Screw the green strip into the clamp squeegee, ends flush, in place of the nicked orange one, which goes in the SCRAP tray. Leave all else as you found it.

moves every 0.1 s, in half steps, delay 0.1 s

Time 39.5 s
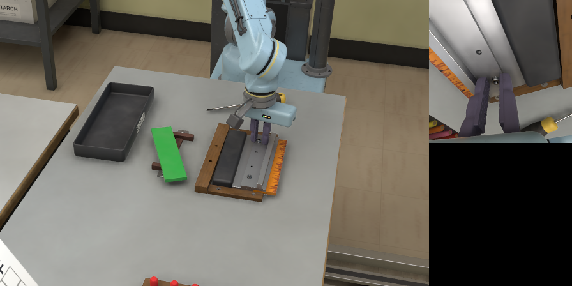C535 R528724567501600500408501540014e504629632

R497500502
hold
hold
hold
R503500500500546500500
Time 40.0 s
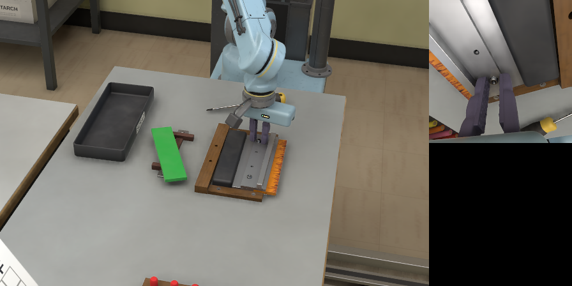C535 R527724567501600500408501540014e504629633

R504500502500592500500
R508500504500608500500
R505500504500606500500
R507500502500610500500
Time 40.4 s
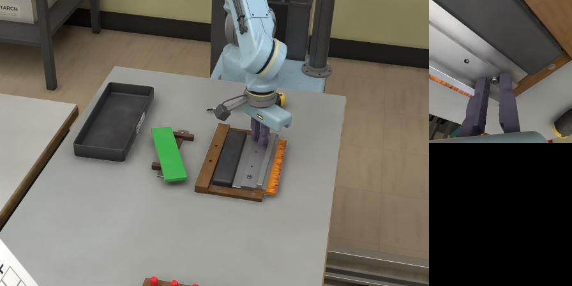C535 R528724568501600500442500582014e509627633

R506500501500608500500
R507500500500608500500
R506500498500610500500
R506500498500610500500
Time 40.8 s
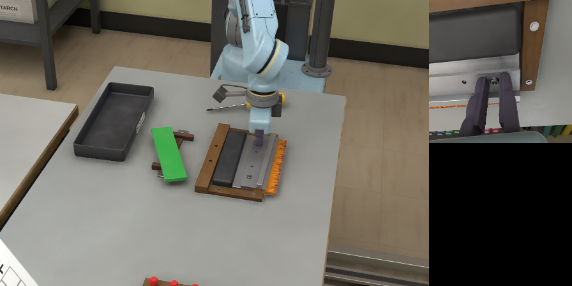C535 R529724568501600500521500598014e516626634

R505500496500608500500
R505500494500608500500
R504500492500610500500
R502500493500608500500
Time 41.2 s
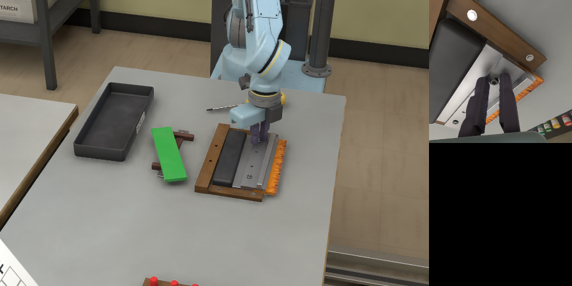C535 R530724567501600500586499550014e523625633

R501500494501614502500
R498500494501614502500
R498502494500614500500
R496500495499614498500
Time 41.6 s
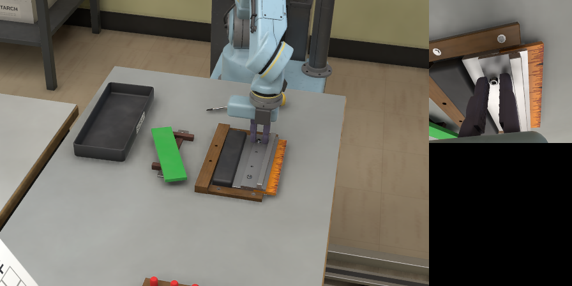C535 R530724566500600500595500469014e529625633

R496500495500614500500
R494500495500616500500
R493500498500612500500
R493500500500616500500
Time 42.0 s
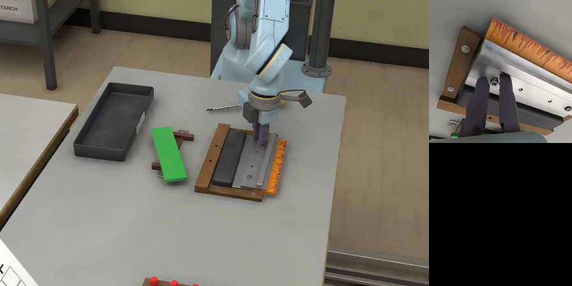C535 R530724564499600500538500408014e535626632

R494500502500616500500
R494502502500616500500
R492502503500614500500
R495500504500616500500
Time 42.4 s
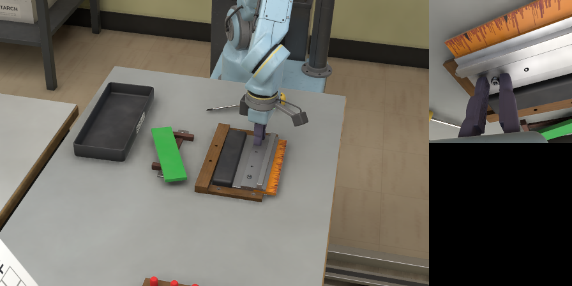C535 R528724565499600500445500417014e544628631

R496498505499614498500
R498500507500614500500
R498502507500612500500
R500500507500614500500
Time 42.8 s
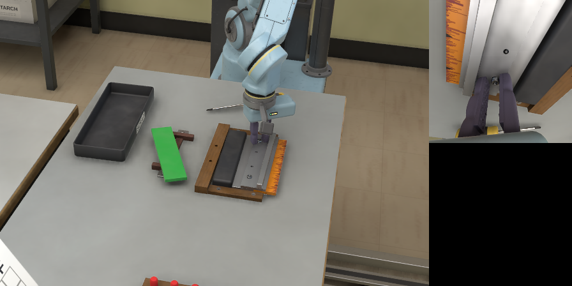C535 R527724566499600501401500489014e553630630

R501500509500614500500
R504500505500590500500
R503500500500546500500
R502500499500512500494
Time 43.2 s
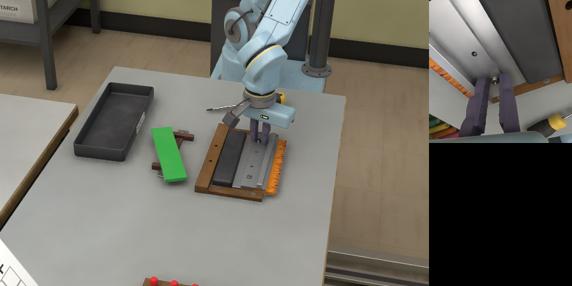C535 R527724567500600500416500555014e560633630

hold
hold
hold
R500500500500478500500
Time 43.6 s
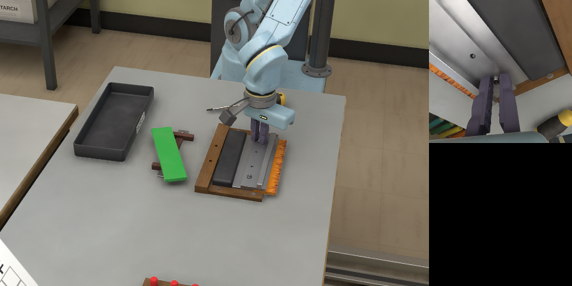C535 R527724567500600500420500559009e560633630

R500500497500432500500
R499500496500398500500
R501500494500386500500
R501500494500386500500
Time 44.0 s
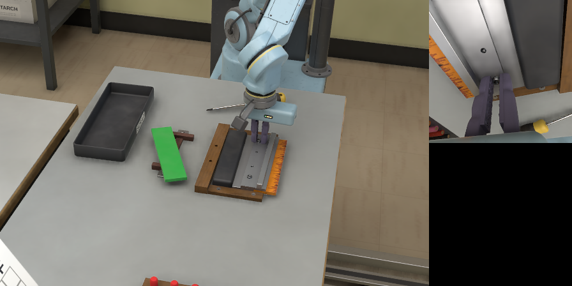C535 R527724566500600500400500509009e553630631

R501500494500384500500
R502500496500386500500
R502500496500386500500
R503500498500386500500
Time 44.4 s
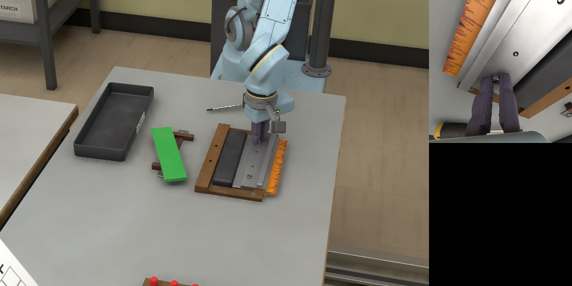C535 R528724565499600500429499430009e544628631

R503500498500384500500
R504500499500386500500
R504500499500386500500
R504500502500386500500
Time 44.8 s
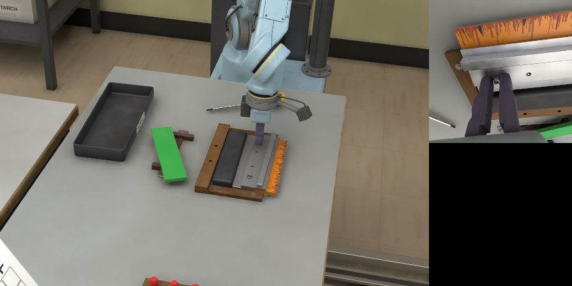C535 R529724565499600499497499400009e539626632

R504500502500386500500
R502500503500384500500
R502500503501386502500
R502500503501386502500
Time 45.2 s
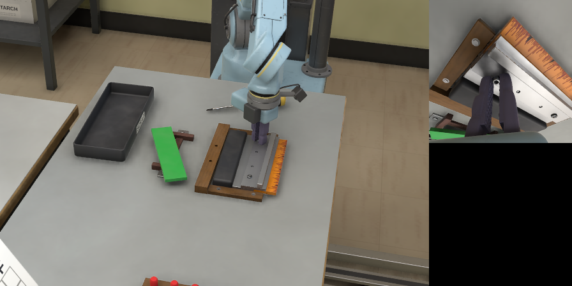C535 R530724565500600499581499441009e530625633

R501500504500386500500
R499500506500386500500
R499500506500388500500
R498500504500390500500
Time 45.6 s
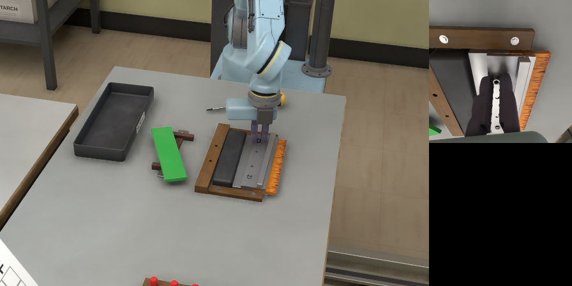C535 R530724566500600500599500513009e526625633

R498500504500392500500
R497500502500394500500
R497500502500394500500
R497500502500392500500
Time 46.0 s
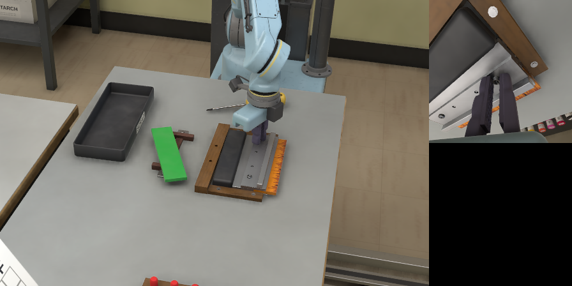C535 R529724567500600500558500582009e519625633

R496500501500392500500
R494500499500392500500
R494500499500390500500
R496500498502390499500
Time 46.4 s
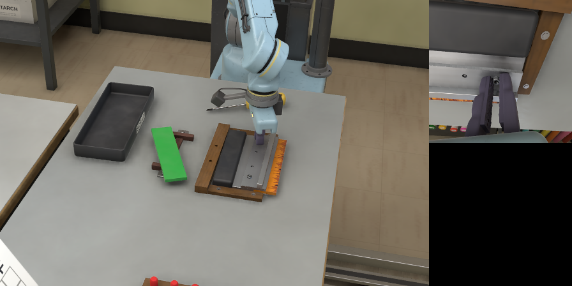C535 R529724567500600500479500598009e513626633

R498500497502392499500
R498500497500392500505
R498500497499428498500
R499500498500474500500
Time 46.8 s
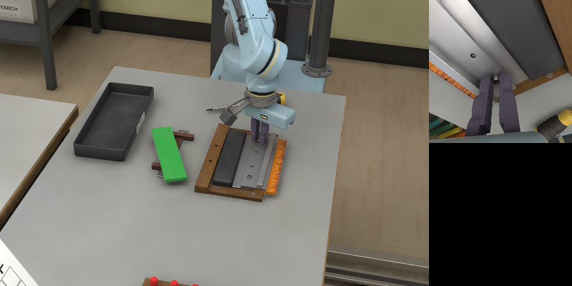C535 R528724567500600500414500551009e506629632

R500500500500496500500
hold
R498500501
R497500502
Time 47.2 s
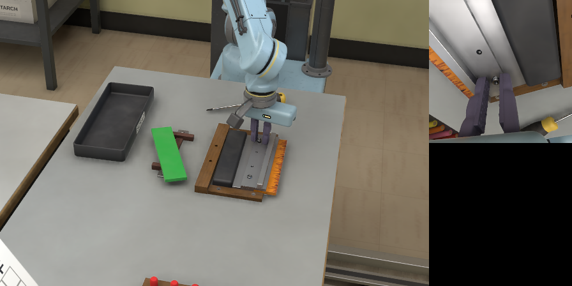C535 R528724567501600500409501540014e505629632

hold
R498500501
hold
hold
R503500500500546500500
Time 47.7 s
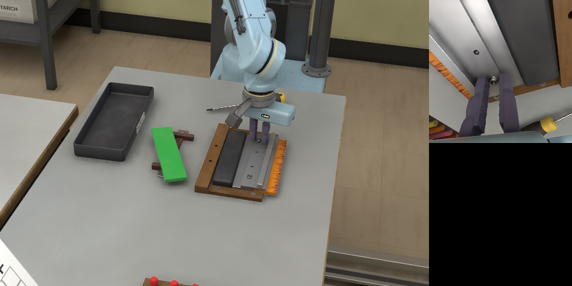C535 R527724567501600500409501541014e505629633

R505500504500592500500
R508500504500608500500
R505500504500610500500
R506500501500612500500
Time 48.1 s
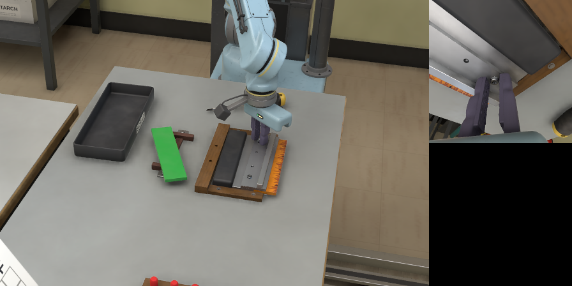C535 R528724568501600500443500582014e510627633

R507500500500610500500
R507500500500610500500
R507498500500610500500
R506500498500610500500
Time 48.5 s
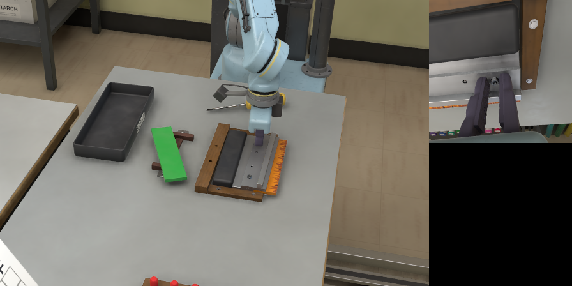C535 R530724568501600500533500594014e518625634

R506500495500610500500
R505500494500612500500
R502500493500612500500
R501500494500610500500
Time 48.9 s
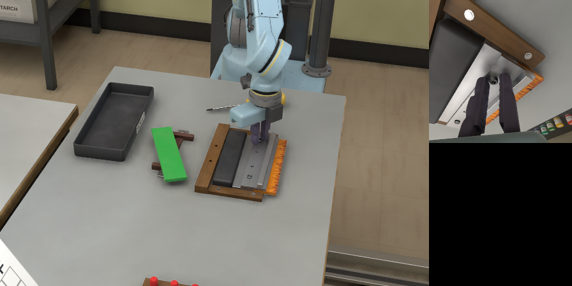C535 R531724567501600500588499548014e523625634

R501500494500610500500
R500500493500608500500
R498502494502600499500
R496500498502566499500
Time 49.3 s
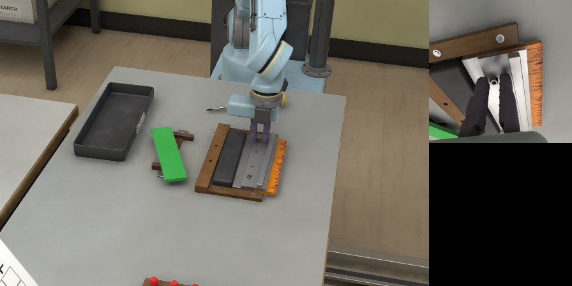C535 R531724565500600499595499468014e529625633

R496500501501524502494
hold
R500500500500498500500
hold
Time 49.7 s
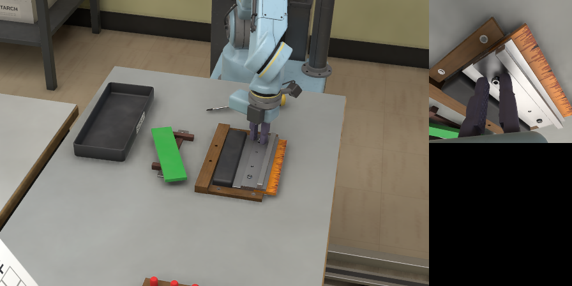C535 R530724565500600500581500441014e532626633

R500500500
hold
R500500500500492500500
R501500502500454500500
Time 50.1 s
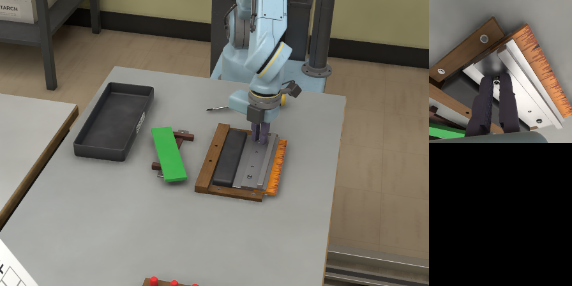C535 R530724565500600500582500442009e531625633

R501500504500412500500
R499500506500392500500
R499500506500388500500
R498500504500390500500
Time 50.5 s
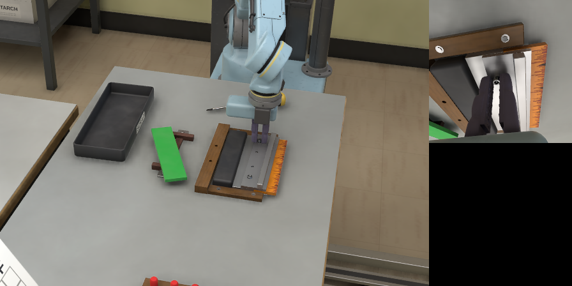C535 R530724566500600500600500493009e527625633

R498500504500388500500
R498500504500392500500
R497500502500390500500
R495500504500390500500
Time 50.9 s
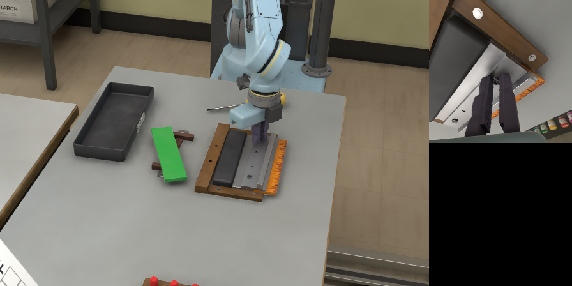C535 R530724567500600500572500570009e521625633

R494500502500388500500
R496500501500390500500
R496500501500390500500
R494500499500388500500
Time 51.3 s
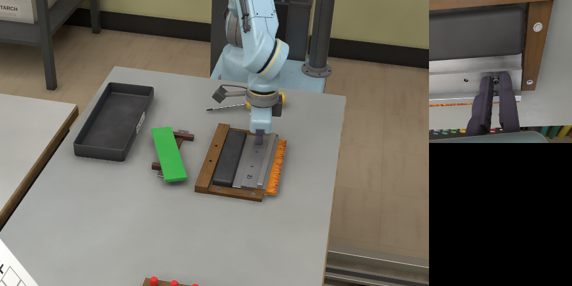C535 R529724567500600500486500599009e513626633

R496500498500390500500
R498500497502390499500
R498500497502398499505
R498502497500436500500
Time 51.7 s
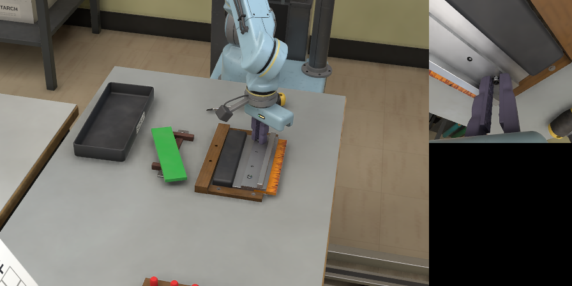C535 R528724567500600500423500564009e507628633

hold
hold
R498500501
hold
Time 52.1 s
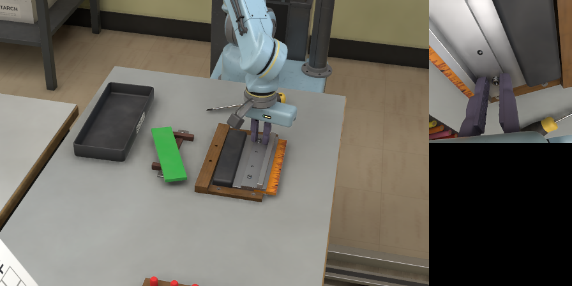C535 R528724567500600500408500540014e505629632

R497500502
R497500502
hold
hold
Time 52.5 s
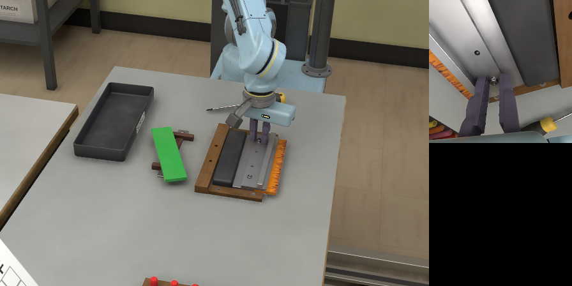C535 R527724567500600500409500540014e505629633

R503498500500546500500
R505498504500592500500
R508500504500608500500
R505500504499608498500
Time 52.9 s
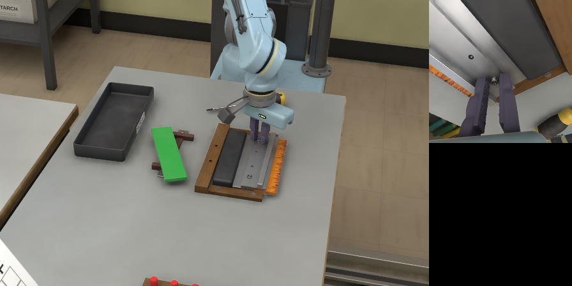C535 R528724567500600501428500569014e508628633

R507500502500612500500
R507500502500610500500
R506500498500610500500
R506498498500612500500
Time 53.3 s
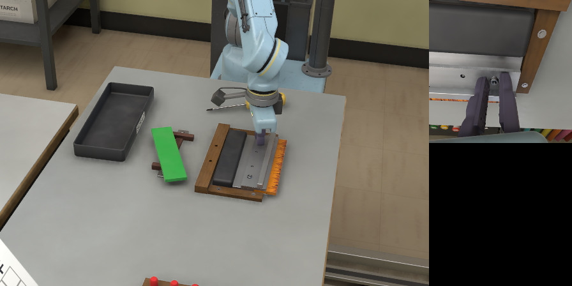C535 R529724568501600500513500599014e516625634

R508500497500610500500
R506502495501608502500
R504500495501608502500
R502500493500612500500
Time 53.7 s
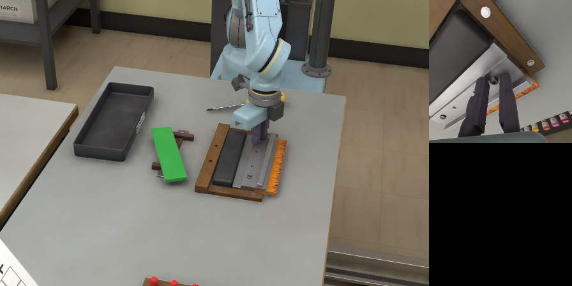C535 R530724567501600500576499566014e522625634

R501500494500612500500
R501500494500612500500
R500500493500608500500
R498500494500600500500
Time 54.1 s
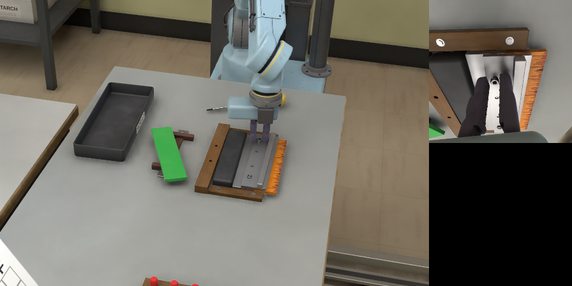C535 R531724566500600500599500487014e528625633

R498502497500564500500
R496500501500522500494
hold
hold
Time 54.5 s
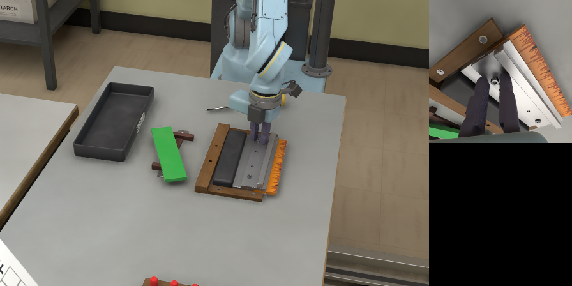C535 R530724565500600499581500442013e531625633

hold
R500500500500492500500
R501500502500454500500
R501500504500412500500
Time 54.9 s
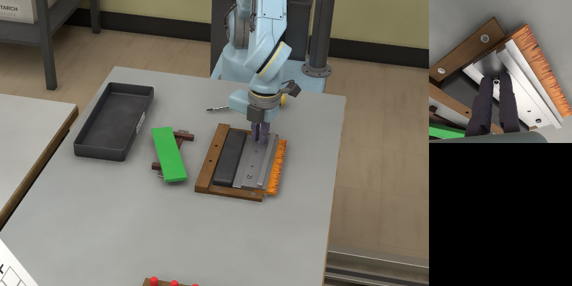C535 R530724565500600499583500444009e531625633

R499500506500392500500
R499500506500388500500
R498500504500390500500
R498500504500390500500
